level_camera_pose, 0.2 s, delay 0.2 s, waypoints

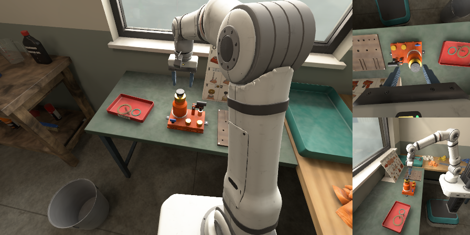R 28 423 570, 1 100 1, -99 1 16, 61. Base. Camera 684, 0 75 66, 100 0 0
R507606392501600501401501516061 B500500500

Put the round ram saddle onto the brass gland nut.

R512599373501600500401501517080
